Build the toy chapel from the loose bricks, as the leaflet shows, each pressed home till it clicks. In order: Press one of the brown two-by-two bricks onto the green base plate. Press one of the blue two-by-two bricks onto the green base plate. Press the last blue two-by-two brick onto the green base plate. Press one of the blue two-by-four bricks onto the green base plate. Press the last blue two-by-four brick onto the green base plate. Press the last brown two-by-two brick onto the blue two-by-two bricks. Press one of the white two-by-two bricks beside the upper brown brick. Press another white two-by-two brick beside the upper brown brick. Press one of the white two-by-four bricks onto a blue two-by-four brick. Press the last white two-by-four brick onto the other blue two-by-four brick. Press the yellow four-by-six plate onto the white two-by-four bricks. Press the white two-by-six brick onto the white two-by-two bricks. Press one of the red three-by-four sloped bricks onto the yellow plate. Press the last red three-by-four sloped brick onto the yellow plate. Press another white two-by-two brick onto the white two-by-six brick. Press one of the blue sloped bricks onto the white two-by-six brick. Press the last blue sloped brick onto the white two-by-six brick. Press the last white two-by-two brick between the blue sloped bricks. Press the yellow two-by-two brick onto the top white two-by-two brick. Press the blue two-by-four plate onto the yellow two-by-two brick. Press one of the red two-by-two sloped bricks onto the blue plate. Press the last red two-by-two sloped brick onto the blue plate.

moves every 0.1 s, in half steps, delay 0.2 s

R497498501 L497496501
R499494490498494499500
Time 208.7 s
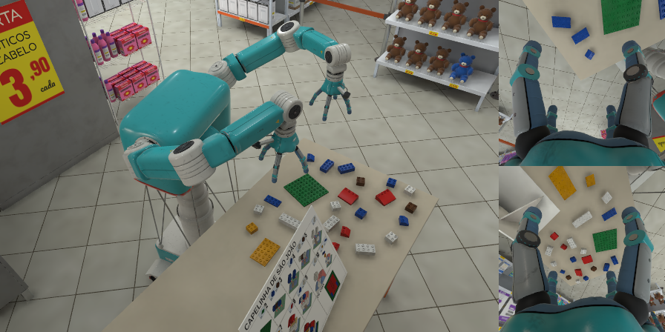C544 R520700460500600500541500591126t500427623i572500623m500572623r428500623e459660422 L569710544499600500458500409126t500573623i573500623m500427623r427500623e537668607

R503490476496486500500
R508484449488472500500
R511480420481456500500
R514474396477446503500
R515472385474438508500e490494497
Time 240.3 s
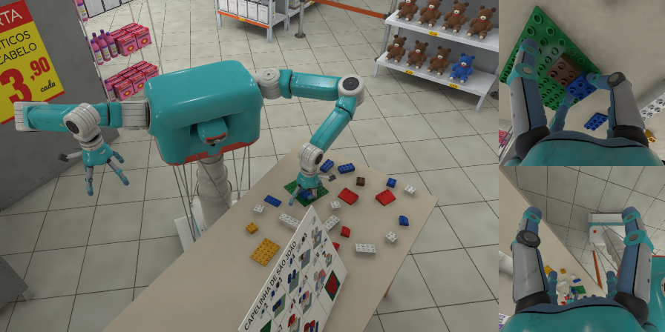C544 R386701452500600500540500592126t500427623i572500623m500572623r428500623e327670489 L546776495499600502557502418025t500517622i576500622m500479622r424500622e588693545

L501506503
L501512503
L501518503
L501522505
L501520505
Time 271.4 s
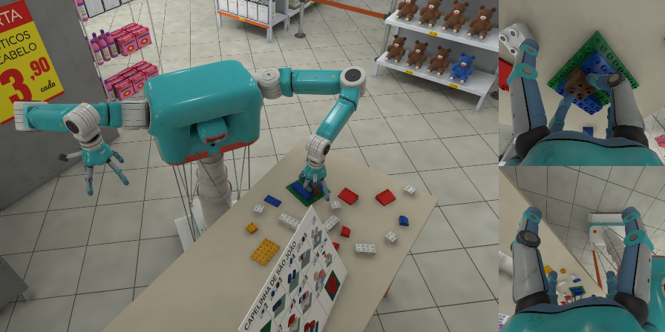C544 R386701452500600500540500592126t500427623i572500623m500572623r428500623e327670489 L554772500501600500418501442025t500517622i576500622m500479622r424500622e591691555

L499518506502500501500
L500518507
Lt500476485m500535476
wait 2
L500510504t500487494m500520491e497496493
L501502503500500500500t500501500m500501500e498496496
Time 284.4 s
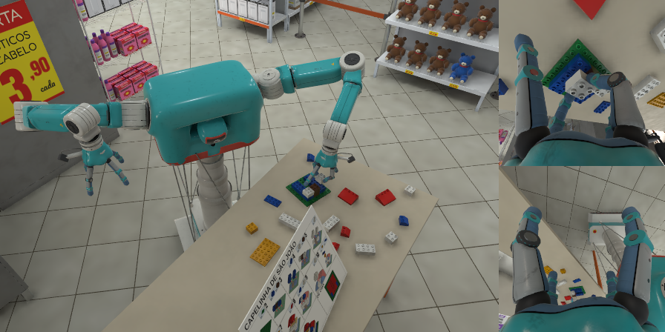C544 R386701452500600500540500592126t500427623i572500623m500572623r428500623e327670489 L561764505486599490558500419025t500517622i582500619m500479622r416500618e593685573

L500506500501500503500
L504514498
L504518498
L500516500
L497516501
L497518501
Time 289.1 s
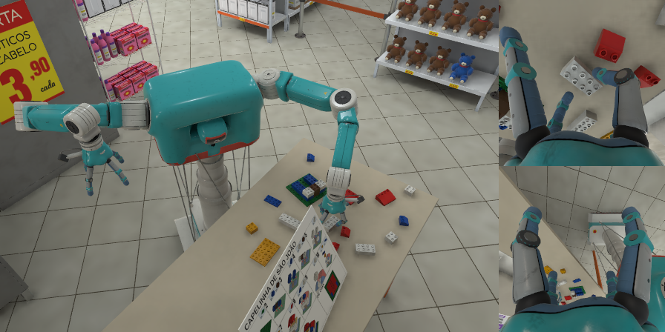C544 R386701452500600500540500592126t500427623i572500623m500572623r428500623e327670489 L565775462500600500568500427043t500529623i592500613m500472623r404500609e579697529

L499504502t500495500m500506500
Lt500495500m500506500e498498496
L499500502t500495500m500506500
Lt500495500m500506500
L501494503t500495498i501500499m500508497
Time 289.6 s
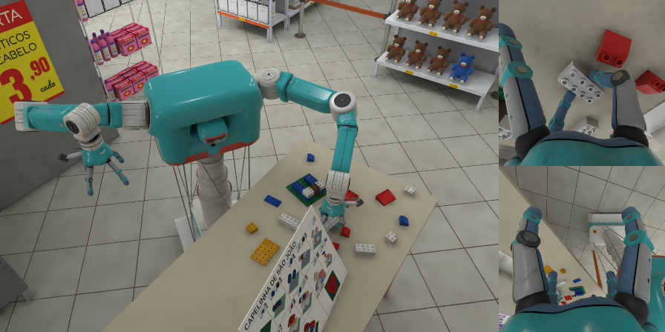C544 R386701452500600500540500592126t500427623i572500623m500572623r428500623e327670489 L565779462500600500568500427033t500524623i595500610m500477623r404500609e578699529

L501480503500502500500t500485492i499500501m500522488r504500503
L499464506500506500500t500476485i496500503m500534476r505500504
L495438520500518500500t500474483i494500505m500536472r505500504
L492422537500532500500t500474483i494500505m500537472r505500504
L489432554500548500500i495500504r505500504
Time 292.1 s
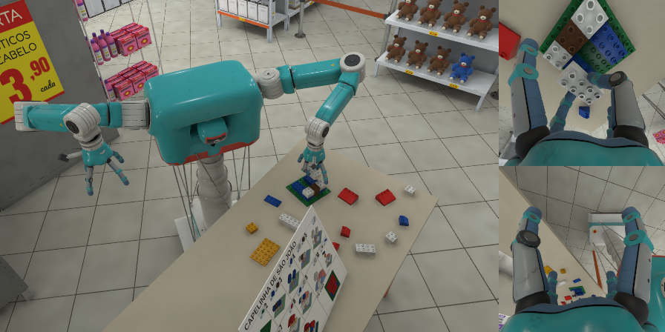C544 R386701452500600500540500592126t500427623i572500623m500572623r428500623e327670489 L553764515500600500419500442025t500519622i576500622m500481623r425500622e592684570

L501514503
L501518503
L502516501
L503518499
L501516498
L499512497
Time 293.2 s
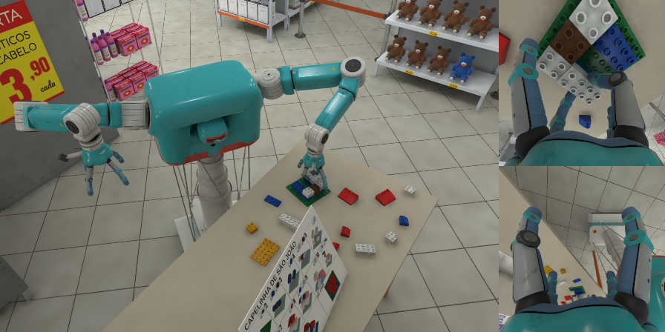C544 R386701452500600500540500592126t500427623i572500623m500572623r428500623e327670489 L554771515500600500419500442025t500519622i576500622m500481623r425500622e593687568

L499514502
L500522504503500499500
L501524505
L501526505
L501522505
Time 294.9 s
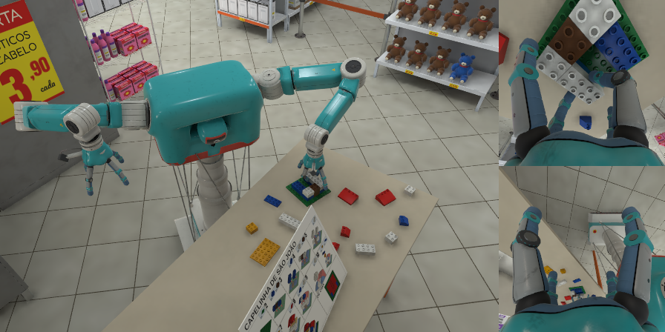C544 R386701452500600500540500592126t500427623i572500623m500572623r428500623e327670489 L554772515500600500419501442031t500522622i576500622m500478623r425500622e593688567

L560444485500468500500t500505501i512500493m500495500r486500492
L592460476500452500500i512500493r487500493
L615484469500440500500t500501501i510500494r489500493e500492516
L628496465500432500500i508500494m500499500r491500494
L630496466500432500500t500501500i506500495
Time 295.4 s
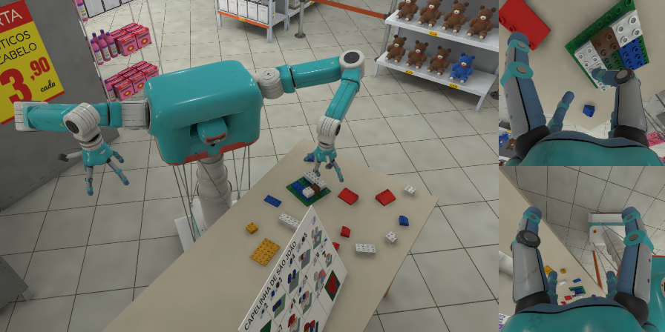C544 R386701452500600500540500592126t500427623i572500623m500572623r428500623e327670489 L566761512501600500434501425041t500528623i586500616m500473623r413500616e593684574

L630498466498432499500i503500497r497500497
L626500466498434499500i502500498m500499500r497500498
L623508467498436499500i502500498r497500497
L614518470498440499500
L584530476498454499500i502500498r499500499
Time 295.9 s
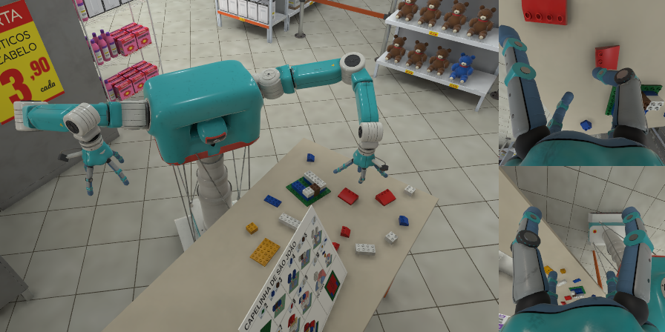C544 R386701452500600500540500592126t500427623i572500623m500572623r428500623e327670489 L601761502500600501491501400043t500529623i592500612m500472623r406500611e593686571

L553534485499472497500
L525520494499488497500
L509504501
Li504500497
L499498502500500500500
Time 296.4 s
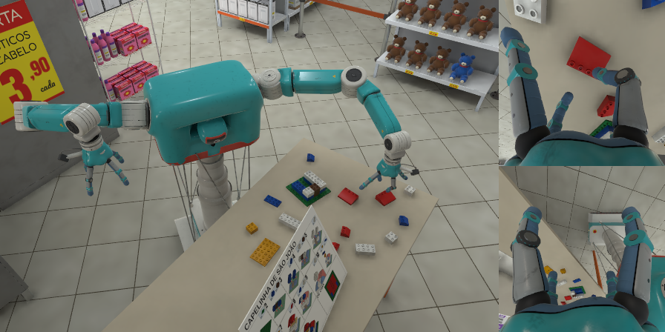C544 R386701452500600500540500592126t500427623i572500623m500572623r428500623e327670489 L620768497500600500526500403044t500529623i590500614m500471623r404500608e593693560

hold
Li503500497 B500500499
Li503500497 B501500491
Li503500497 B503500476
L498498499 B504500458
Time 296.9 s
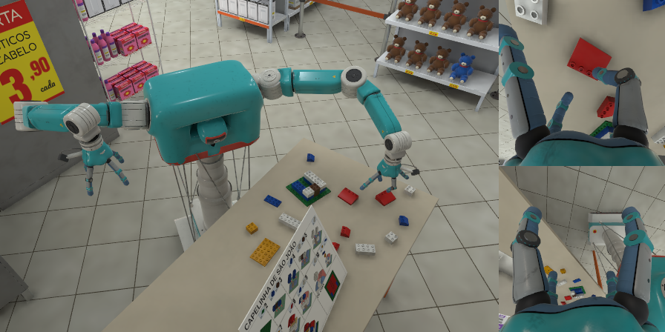C544 R386701452500600500540500592126t500427623i572500623m500572623r428500623e327670489 L620768497500600500526500404044t500529623i593500611m500471623r404500608e593693560

R496498502 L498496496 B505498445
L498498496 B506497437
B507495434
B507493437
B507491446
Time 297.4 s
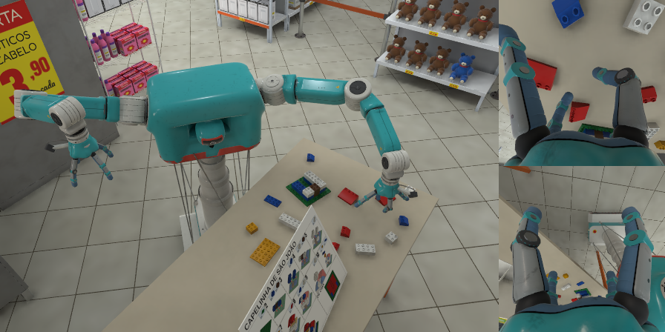C544 R371701462500600500554500584126t500427623i572500623m500572623r428500623e319670507 L610768469500600500511500401044t500529623i593500611m500471623r404500608e592693536

B505489462
B504487476
B502486487
R501496503 L501496505
hold
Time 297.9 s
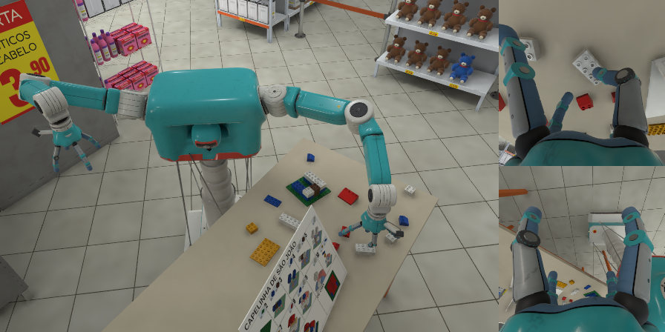C544 R356701474500600500569500573126t500427623i572500623m500572623r428500623e313670529 L592768437500600501492501400044t500529623i593500611m500471623r404500608e587693506

R502498501
hold
hold
hold
L497514493501502510500 B500500500
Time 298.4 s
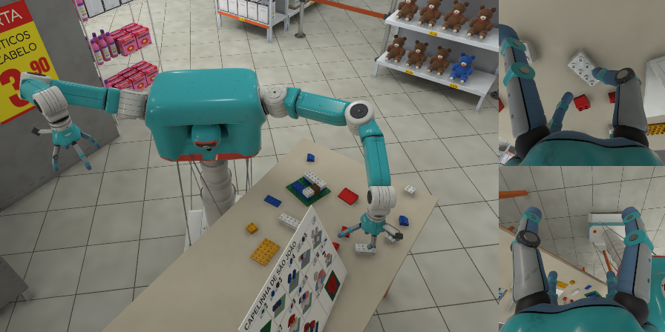C544 R356701475500600500569500572126t500427623i572500623m500572623r428500623e313670530 L591768436500600500491500400044t500529623i593500611m500471623r404500608e587693505

L493530489501504517500
L495538490501504514500
L501532498
L501524503
L499516502t500496500i503500497m500503500
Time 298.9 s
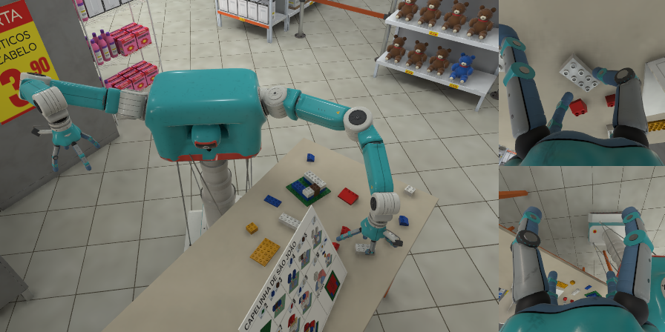C544 R356701474500600500569500572126t500427623i572500623m500572623r428500623e313670530 L590773434492600501490500401044t500529623i593500611m500471623r404500608e586698502

L500510500m500504500
L500504500t500496500
L499500502t500496500m500504500
Lt500496500m500504500
L502498501t500496500m500504500
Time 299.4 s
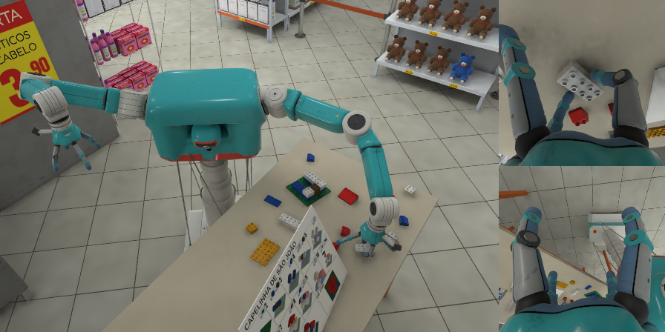C544 R356701475500600500569500572126t500427623i572500623m500572623r428500623e313670530 L590778434491600501489500401037t500525623i593500611m500474623r404500608e585700501

L502494501t500496500m500504500
L498482503500502500500t500496500m500504500
L492462509500504500500t500495498i503500497m500507497
L474434524500512500500t500485492i501500499m500522488r504500504
L454414542500522500500t500477485i498500501m500534477r505500504
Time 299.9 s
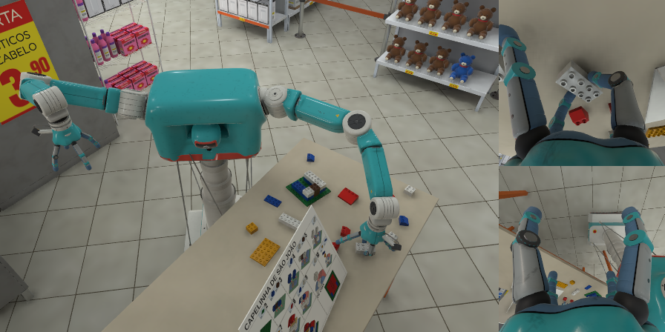C544 R356701475500600500569500572126t500427623i572500623m500572623r428500623e313670530 L590777434491600501489500401029t500520623i593500612m500478623r404500608e586700502

L432420562500534500500t500475484i496500503m500535475r505500504
L416438578500544500500i496500503m500535475r505500504
L409466585500546500500i497500502r505500504
L406488586502546501500r505500504
L404498585502548501500r506500504
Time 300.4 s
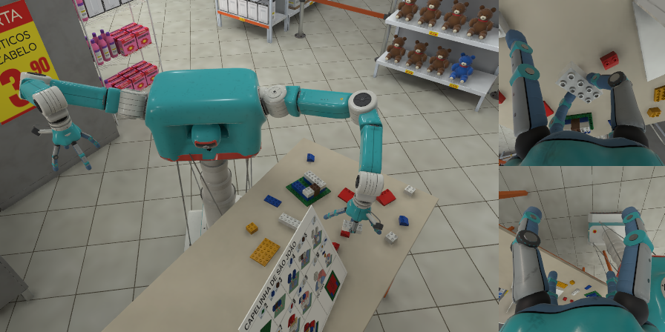C544 R356701475500600500569500572126t500427623i572500623m500572623r428500623e313670530 L576760447492600502465500406025t500518622i587500616m500480622r409500613e591687515

L405500583502548501500
L410498579500544500500e499488509
L419498572500540500500i502500499r504500502
L441498555502530501500
L463498534502518501500r504500502
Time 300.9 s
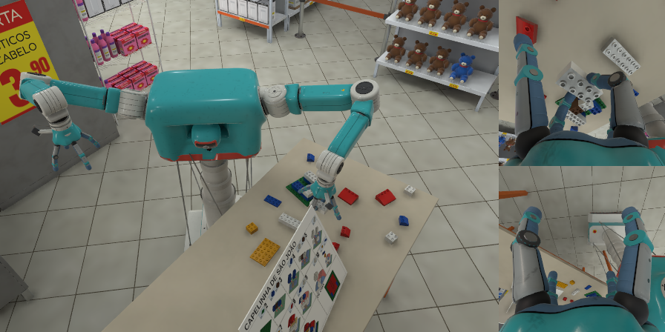C544 R356701475500600500569500572126t500427623i572500623m500572623r428500623e313670530 L551758469494600506429500430025t500518622i583500619m500480622r416500618e594684523

L483498516502508501500r504500502
L494498506
L499498502r504500502
hold
B499500500
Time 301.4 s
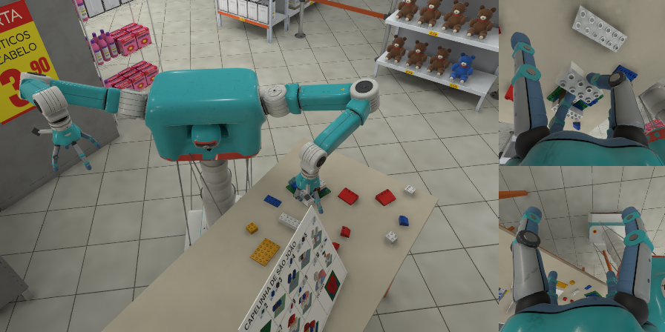C544 R356701475500600500569500572126t500427623i572500623m500572623r428500623e313670530 L542758477495600507419500442025t500518622i584500618m500480622r421500621e593683522

B491500500
B476500500
B462501497
B453501493
B451501494
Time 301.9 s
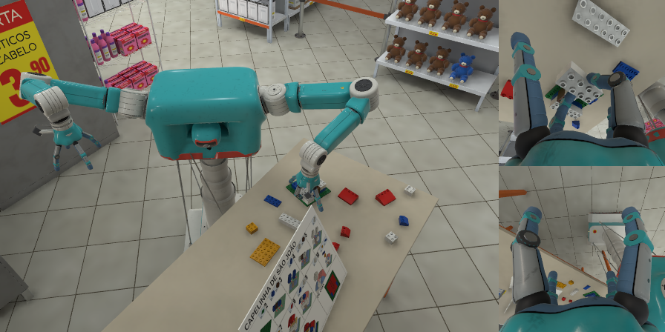C544 R357701477500600501568499573126t500427623i572500623m500572623r428500623e313670533 L542759482495600508420500441025t500518622i584500618m500480622r424500622e593683529

B457502494
B469502494
B484502497
hold
hold
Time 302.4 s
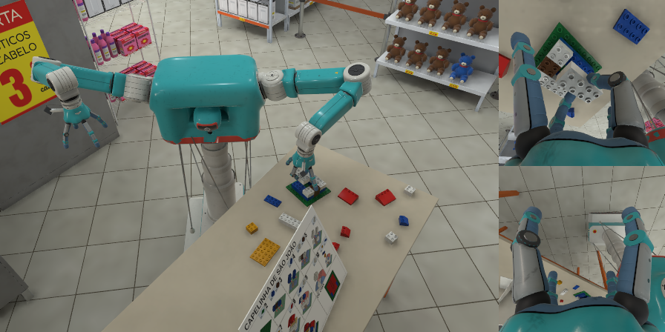C544 R355701503500600500569500572126t500427623i572500623m500572623r428500623e312670557 L541758505495600507419500441025t500518622i584500618m500480622r424500622e592683549

hold
hold
hold
hold
hold
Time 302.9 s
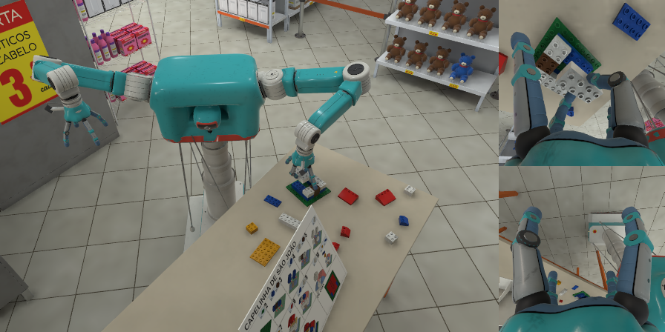C544 R355701504500600500569500572126t500427623i572500623m500572623r428500623e312670558 L541758506495600507419500442025t500518622i584500618m500480622r424500622e592683550

hold
hold
L502514501 B500500500
L504528505
L504528505
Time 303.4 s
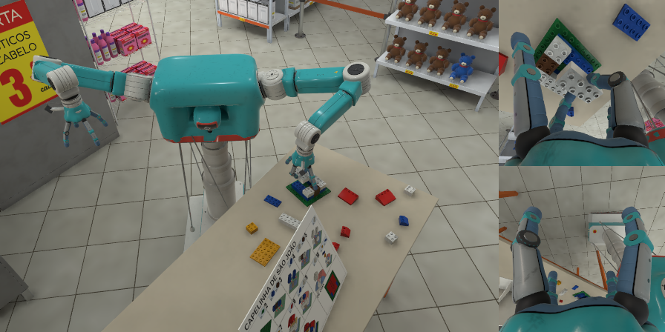C544 R355701503500600500569500572126t500427623i572500623m500572623r428500623e312670558 L541758505495600507419500442025t500518622i584500618m500480622r424500622e592683550

L502518501
L500508500
hold
hold
L498504503498500499500
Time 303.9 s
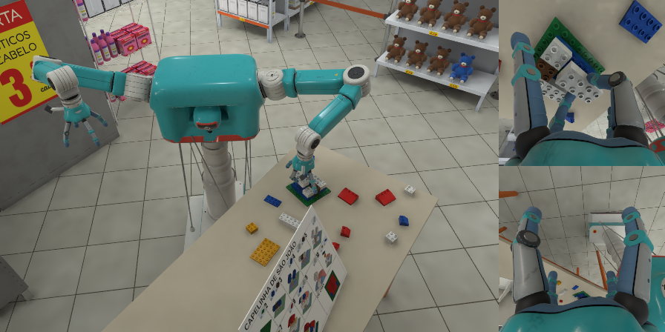C544 R355701503500600500569500572126t500427623i572500623m500572623r428500623e312670558 L541764505495600507419500442025t500518622i584500618m500480622r424500622e592685549

L497510505
L498516503498502499500
L499518502
L502518501
L503518499
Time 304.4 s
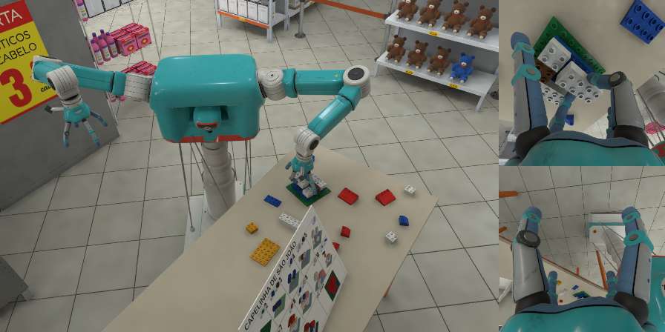C544 R355701503500600500569500572126t500427623i572500623m500572623r428500623e312670558 L541766506495600507419500442025t500518622i584500618m500480622r424500622e592686548

L503514499
L503508499
L500502500
L498500499
L497502501
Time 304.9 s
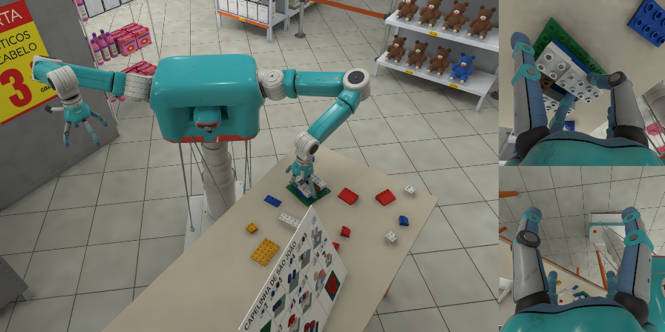C544 R355701503500600500569500572126t500427623i572500623m500572623r428500623e312670558 L541771506495600506418500442025t500518622i584500618m500480622r424500622e592688547

L501508503
L502516504
L502522504
L501524505503498499500
L501524505
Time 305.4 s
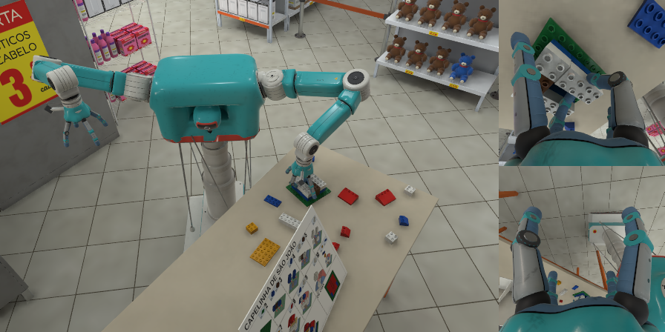C544 R354701503500600500569500572126t500427623i572500623m500572623r428500623e312669558 L541772506495600506418500442024t500518622i584500618m500480622r424500622e592688547

hold
hold
L501518505
hold
L501516505t500481490m500527485
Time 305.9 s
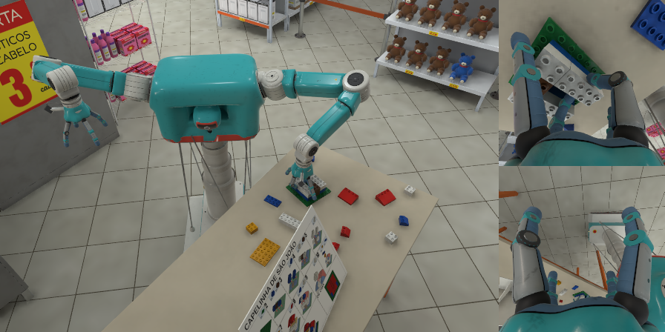C544 R354701504500600500569500572126t500427623i572500623m500572623r428500623e312670558 L541773506496600506419500442024t500518621i584500618m500480621r424500622e592689546

L502510504t500493497m500510496
L501502503500500500500t500501500m500500501
L501498503t500502500m500499500
L500494500m500499500
L500492500
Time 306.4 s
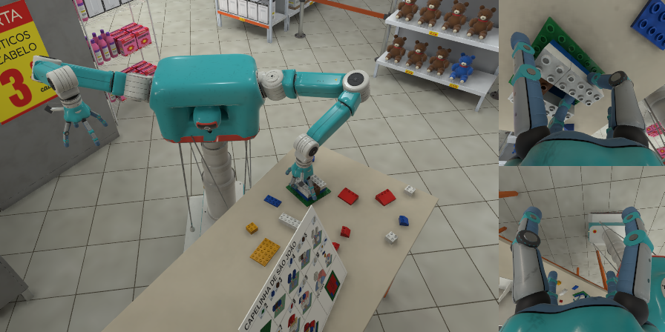C544 R355701503500600500569500572126t500427623i572500623m500572623r428500623e312670558 L541773506496600506419500442027t500519622i584500618m500479621r424500622e592689546

L499490502
L499478502
L499462502
L499456502m500501499
L499458502t500502500i504500497m500500501r492500496
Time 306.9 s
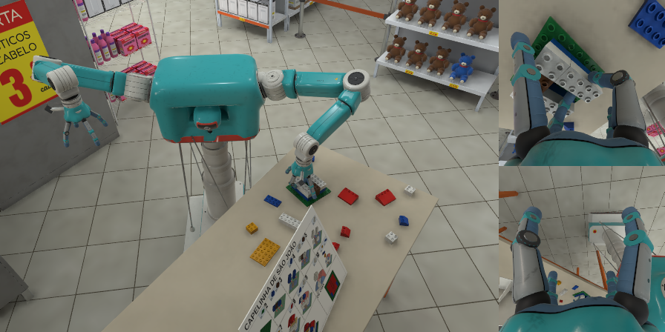C544 R355701503500600500569500572126t500427623i572500623m500572623r428500623e312670558 L541771506496600506419500442030t500521622i584500618m500477622r424500622e592688547

L501474503t500503501i508500494m500498501r488500493
L502488501t500504501i506500495m500497502r485500490
Lt500503501i505500496r487500491
Lr491500493
Li504500497r495500496
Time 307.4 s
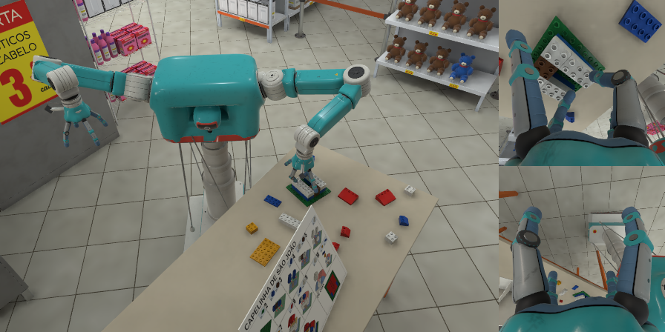C544 R355701503500600500569500572126t500427623i572500623m500572623r428500623e312670558 L541763506496600506419500442033t500523622i588500615m500476622r414500616e593685550

Lt500507503m500493503
Lt500523505m500477504r498500498
Lt500534503i504500497m500462502
Lt500538498i503500497m500460498r497500497
Li503500497m500471496
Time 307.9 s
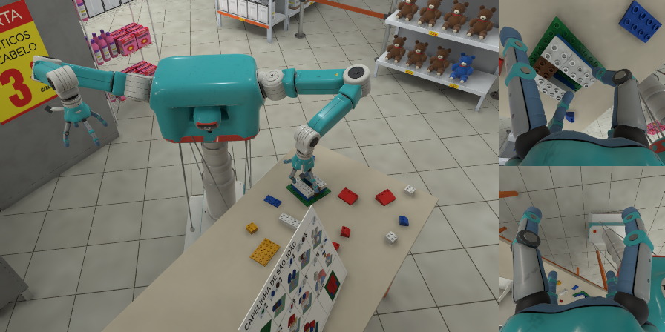C544 R355701503500600500569500572126t500427623i572500623m500572623r428500623e312670558 L541763506496600506419500442051t500533626i591500613m500468626r407500611e593685550

Lt500515496i503500497m500485496
Li506500495
hold
Li503500497
L498496499500502500500t500496500i502500498m500504500
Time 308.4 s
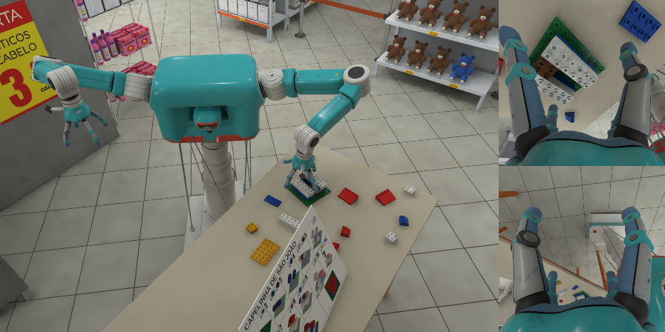C544 R355701503500600500569500572126t500427623i572500623m500572623r428500623e312670558 L541763506496600506419500442126t500571624i592500613m500429624r407500612e593685550

L490486485498508499500t500487500m500512500
L480478464498518499500i502500498e486494466
L463482433498534499500t500490499m500510499e469498432
L447490405498548499500t500494500m500510500
L436496389497556498500t500495500m500511500
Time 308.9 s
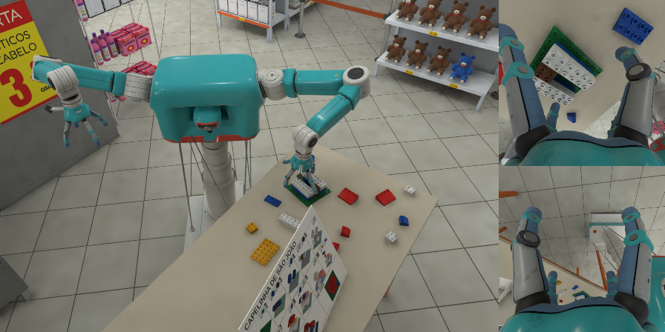C544 R355701503500600500569500572126t500427623i572500623m500572623r428500623e312670558 L539761502496600506415500447111t500562623i594500610m500437624r407500612e591685546

L435496384497560498500t500495500m500512500
L435496384496560500500t500494500m500511500
L433496383496562500500t500493500m500504500
L434496381496562500500t500492500m500504500
L437502385496560500500t500502500
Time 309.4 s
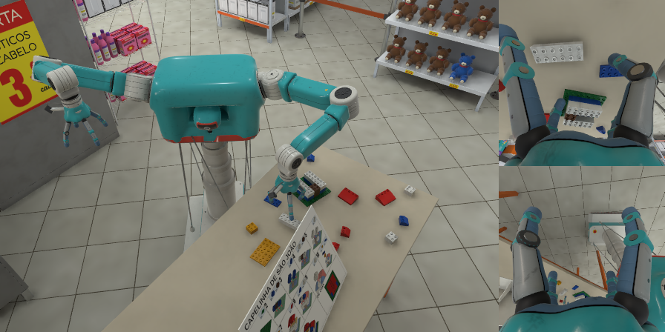C544 R355701503500600500569500572126t500427623i572500623m500572623r428500623e312670558 L524760473500600504400500495087t500553623i594500611m500453623r407500612e575690520

L441522392495556501500t500497500i502500499m500514498r498500498
L446540400495552501500t500501500i503500497m500501500r496500497
L460550422496540500500t500496500
L473546448497528501500t500497500i502500498m500499500
L488528474497516501500t500487499i497500502m500516497r499500499
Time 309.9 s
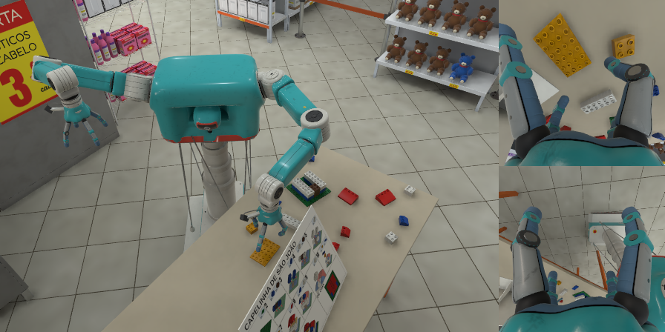C544 R355701503500600500569500572126t500427623i572500623m500572623r428500623e312670558 L507765442500600501412500547072t500547623i594500610m500462623r408500612e547699501

Lt500498500i501500500m500498500r497500498
hold
Lr498500498
L502498501
L504508500
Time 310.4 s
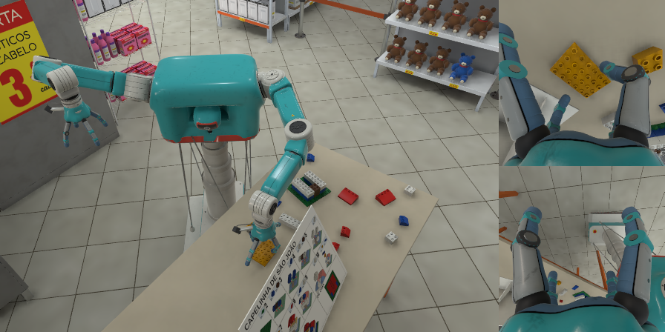C544 R355701503500600500569500572126t500427623i572500623m500572623r428500623e312670558 L504772435500600500419500559067t500542623i596500609m500461623r405500610e537705498

L509518501500502500500
L506528501
L502530501
L501526503
L502516501
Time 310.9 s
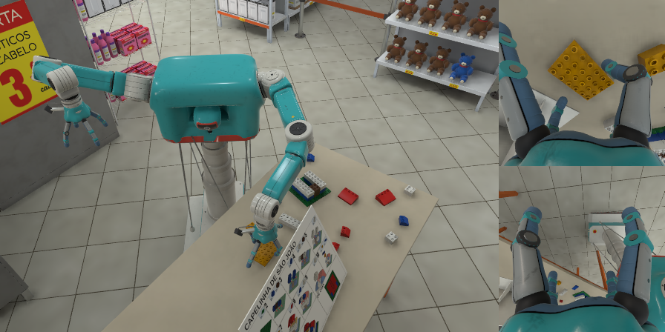C544 R355701503500600500569500572126t500427623i572500623m500572623r428500623e312670558 L505775435500600500419500559073t500544623i597500608m500457623r404500609e537707498

L499510502
L499506502
hold
hold
L499500502t500498498m500502498
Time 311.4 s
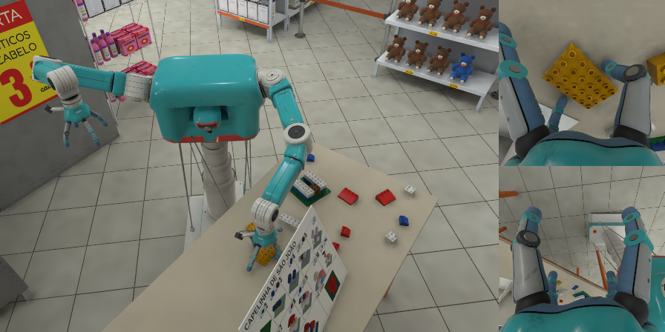C544 R355701503500600500569500572126t500427623i572500623m500572623r428500623e312670558 L505780435500600500420500559073t500543623i597500608m500457623r404500609e536710498

Lt500495496m500505496
Lt500494495m500506495
L502498501t500495495m500505495
L502500501t500495495m500505495
L500502500t500496496m500504495
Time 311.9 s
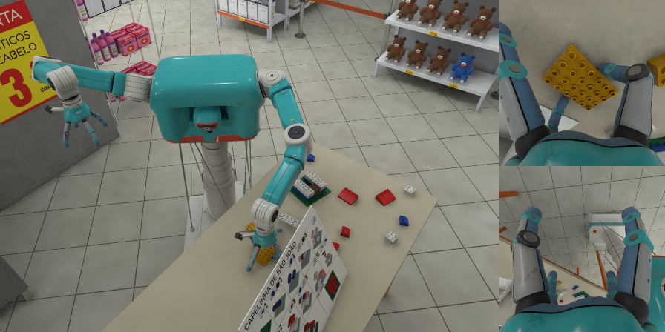C544 R355701503500600500569500572126t500427623i572500623m500572623r428500623e312670558 L505781435500600500420500559066t500540620i597500608m500460621r404500609e536710498

L499504502m500505495
L499504502t500499502i499500501m500503500
L501504503t500498503i496500503m500506501r503500503
L501504503i495500504r505500504
Lt500494497i495500504m500508497r505500504
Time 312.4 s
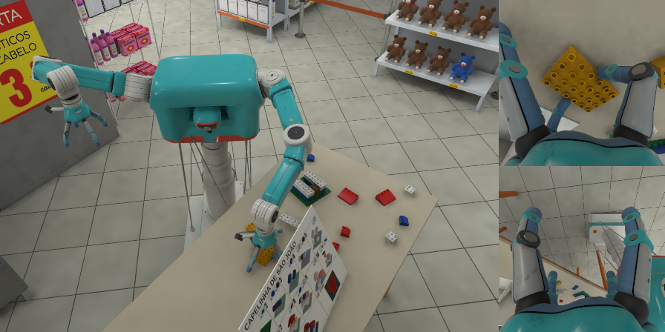C544 R355701503500600500569500572126t500427623i572500623m500572623r428500623e312670558 L505782435500600499420500559056t500535615i597500608m500465613r404500609e536711498

Li496500503m500508497
L501500503i496500503r504500503
L501492503
L501486503t500496499i497500502r503500502
L501478503
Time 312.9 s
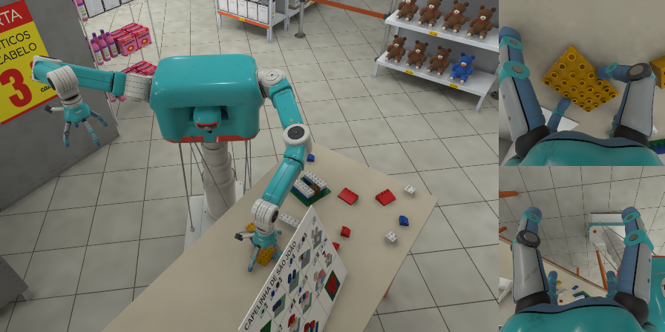C544 R355701503500600500569500572126t500427623i572500623m500572623r428500623e312670558 L505782435500600499420500559055t500534615i590500613m500466614r409500613e536711498

L504468509500502500500t500494498i497500502m500508497r502500502
L509456520t500493497i497500502m500509496r503500502
L527434544500506500500t500492497i496500502m500510496
L543418572500508500500t500491496i496500503m500511495r501500501e600434532
L557430595500510500500t500490496i496500502m500512495r503500501e614438550
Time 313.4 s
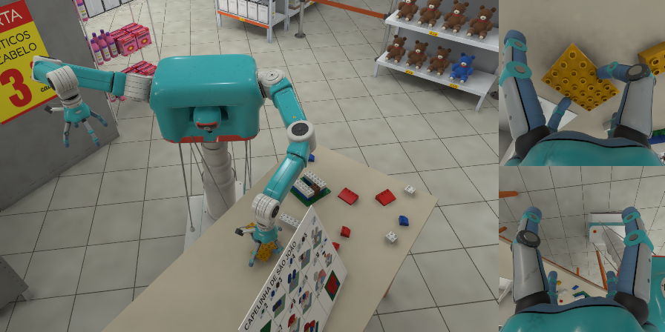C544 R355701503500600500569500572126t500427623i572500623m500572623r428500623e312670558 L506775437500600500420500560054t500535616i586500616m500467614r413500616e540706499

Re500500500 L563454608500512500500i496500502m500513495r503500502e613452564
L566478615502514501500t500489495i495500503m500514494r502500501e607466574
L568492616503514499500i496500502r504500502
L569498619503514499500
L570500617500514500500i497500502r504500502
